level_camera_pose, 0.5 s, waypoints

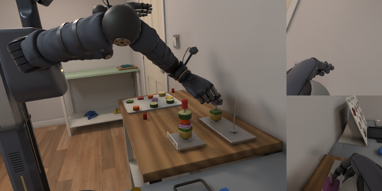R 250 229 650, 60 79 13, 25 -3 -97, 18, tips 16 24 124, 15 68 125, 7 45 62, -10 43 56, -22 42 51. L 19 -152 985, 86 31 -41, -50 36 -79, 96, tips 15 12 123, 21 -106 124, 4 -106 125, -13 -107 122, -28 -104 102. Camera 324, -2 28 96, 100 9 0
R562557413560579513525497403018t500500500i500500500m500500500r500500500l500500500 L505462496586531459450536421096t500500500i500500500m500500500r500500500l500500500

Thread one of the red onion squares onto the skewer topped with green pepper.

R563564413560579513525497403003t501512497i501490498m500499501
